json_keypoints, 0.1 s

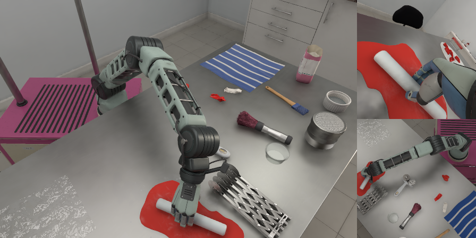R 655 -803 24, 0 -1 -100, -28 -96 0, 23, tips 14 20 104, 18 56 106, 4 55 105, -11 53 102, -23 51 92. Camera 626 -1106 697, -1 71 -71, 100 1 0
{"arm": {"points": [654.6, -802.1, 143.5, 660.6, -781.9, 23.4, 648.6, -823.5, 23.6], "thumb": [13.5, 19.6, 104.2], "index": [17.8, 56.0, 105.6], "middle": [3.7, 54.9, 105.3], "ring": [-10.8, 52.7, 102.5], "little": [-22.6, 51.4, 91.7]}}

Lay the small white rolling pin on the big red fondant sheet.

{"arm": {"points": [654.8, -802.6, 143.6, 658.8, -788.6, 23.5, 650.5, -817.5, 23.7], "thumb": [12.4, 25.5, 103.2], "index": [17.8, 52.9, 104.6], "middle": [3.7, 53.9, 104.3], "ring": [-10.8, 51.7, 102.5], "little": [-22.7, 51.3, 91.7]}}
